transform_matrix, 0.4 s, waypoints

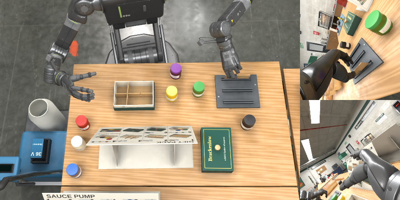R 481 -222 250, 10 99 4, 91 -11 41, 96, tips 15 -12 123, 21 106 124, 4 106 125, -13 107 122, -28 104 102. L 460 400 88, 13 45 -88, -98 19 -5, 24, tips 15 -27 124, 23 -66 125, 6 -66 125, -10 -40 66, -21 -39 59. Base. Camera 1119 -21 1530, -38 1 -93, 16 99 -5
right matrix: -0.410 0.907 0.095 0.481 -0.002 -0.105 0.994 -0.222 0.912 0.408 0.045 0.250; gripper: 0.096; thumb: 0.015 -0.012 0.123; index: 0.021 0.106 0.124; middle: 0.004 0.106 0.125; ring: -0.013 0.107 0.122; little: -0.028 0.104 0.102
left matrix: -0.139 -0.981 0.134 0.460 -0.875 0.185 0.447 0.400 -0.463 -0.055 -0.885 0.088; gripper: 0.024; thumb: 0.015 -0.027 0.124; index: 0.023 -0.066 0.125; middle: 0.006 -0.066 0.125; ring: -0.010 -0.040 0.066; little: -0.021 -0.039 0.059
base: 0.000 0.000 0.000

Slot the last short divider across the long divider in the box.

right matrix: -0.410 0.907 0.095 0.480 -0.002 -0.105 0.994 -0.222 0.912 0.407 0.045 0.250
left matrix: -0.140 -0.981 0.135 0.460 -0.875 0.187 0.447 0.398 -0.463 -0.055 -0.885 0.088; ring: -0.010 -0.041 0.065
